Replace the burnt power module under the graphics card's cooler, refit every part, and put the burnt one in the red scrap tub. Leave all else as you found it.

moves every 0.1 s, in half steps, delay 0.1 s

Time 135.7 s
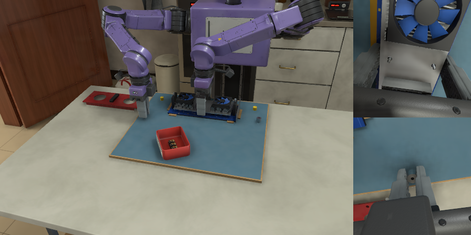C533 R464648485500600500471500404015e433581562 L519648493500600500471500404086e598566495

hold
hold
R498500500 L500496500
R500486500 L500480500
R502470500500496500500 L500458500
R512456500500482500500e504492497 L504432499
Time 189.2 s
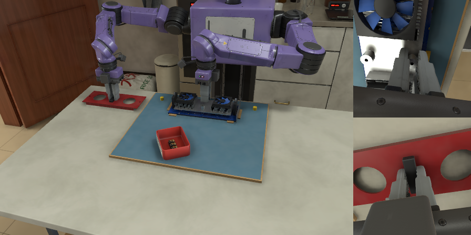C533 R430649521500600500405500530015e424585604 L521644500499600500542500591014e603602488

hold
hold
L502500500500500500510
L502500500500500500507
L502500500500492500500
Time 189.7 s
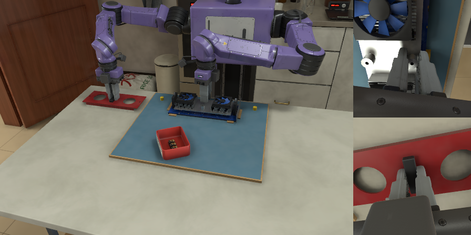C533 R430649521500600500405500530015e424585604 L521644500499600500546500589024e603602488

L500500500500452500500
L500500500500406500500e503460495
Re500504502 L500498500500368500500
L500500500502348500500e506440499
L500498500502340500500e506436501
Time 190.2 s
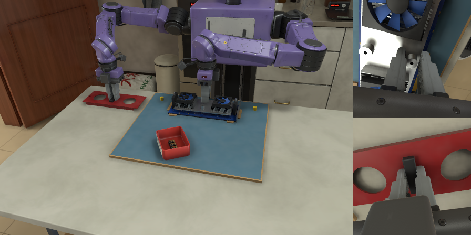C533 R430649521500600500405500530015e424586604 L521644500499600500513500599021e604598488

L500500500502336500500e505438503
L500498500500336500500
L500498500500336500500e499436508
L500498500500336500500
L500500500500336500500e498438513
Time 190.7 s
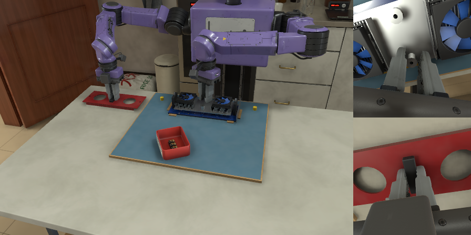C533 R430649521500600500405500530015e424586604 L521644500500600500421500561021e604585489

L502500500500336500500
L500500500500336500500e493438517
L500500500500336500500
L500500500502336500500e490438524
L500498498500336500500
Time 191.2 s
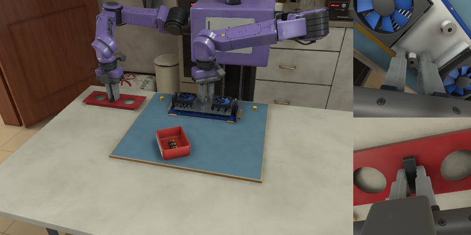C533 R430649521500600500405500530015e424586604 L521644501500600499408500460021e603573492

L502498498500336500500e487436531
L500498500500336500500
L502500500500336502500e482438536
L500500500500338502500
L500500500500338502500e477440545
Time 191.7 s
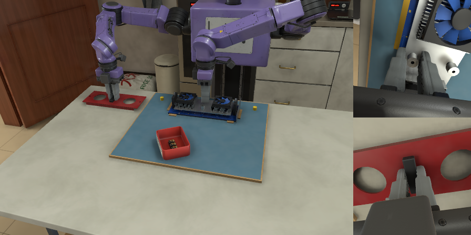C533 R430649521500600500405500530015e424586604 L521644500500600500490500400021e600561498

L500498500502338500500
L500498500502336500500e469442554
L500498500502336500500
L500500500500336500500e464448563
L502500500500336500500
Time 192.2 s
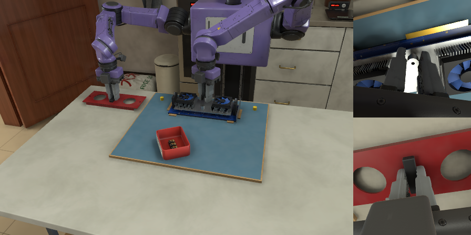C533 R430649521500600500405500530015e424586604 L521644501500600500582500443021e595549507

L500500498500344500500
L500498498500384500500
L500498498500430500479
hold
hold
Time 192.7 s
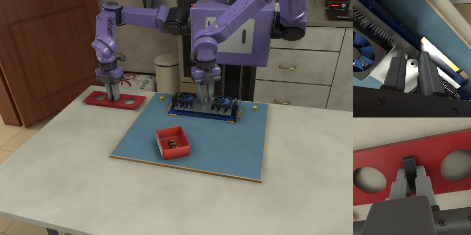C533 R430649521500600500405500530015e424586604 L521644500500600500596500528016e588542519

hold
L500500500500508500500e506504491
L500500500500548500500e517512473
L500500500500594500500
L500500500500634500500e536536439
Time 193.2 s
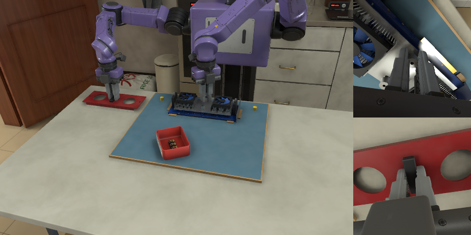C533 R430649521500600500405500530015e424586604 L521644500500600500596500528014e588542518

L500500500500654500500
L500500500500660500500e541554432
L500500500500662500500
L500500500500662500500
L500500500500664500500e533566443
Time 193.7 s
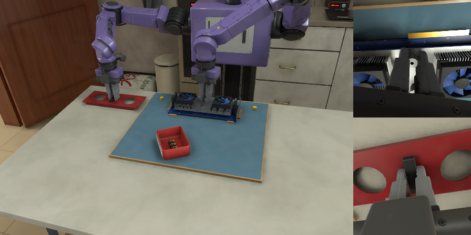C533 R430649521500600500405500530015e424586604 L521644500500600500580499440014e595550507

L498500500500664500500
L498500500500664500500e527572448
L498500500500664500500
L498500500500664500500e521570460
L498500500500664500500
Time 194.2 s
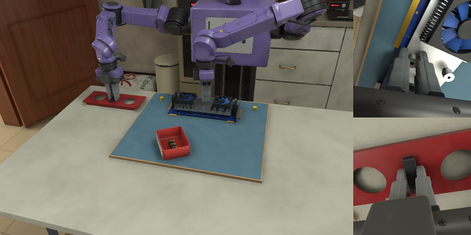C533 R430649521500600500405500530015e424586604 L521644500500600499486499401014e601562497

L498500502500664500500e517572469
L498500502500664500500
L498500502500664500500e512570476
L498500502500664500500
L500500502500664500500e509572480
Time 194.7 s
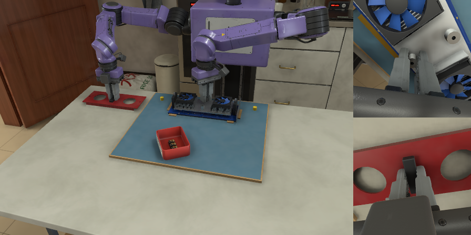C533 R430649521500600500405500530015e424586604 L521644500500600499407500464014e603574491

L500500502500664500500
L500500502500664500500e504570487
L500500502500664500500
L500500502500664500500e501566494
L500500502500664500500e497570494
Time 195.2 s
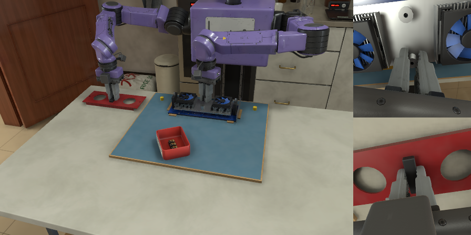C533 R430649521500600500405500530015e424586604 L521644500499600499423500564014e604587488

L500500502500664500500
L500500502500664500500e494570501
L500500502500658500500
L500500502500618500500
hold
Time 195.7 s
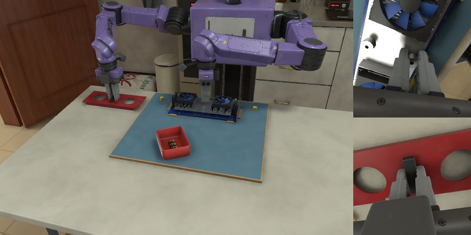C533 R430649521500600500405500530015e424585604 L521644500499600500518500598014e604599488

hold
L502500500500510500500
hold
hold
hold
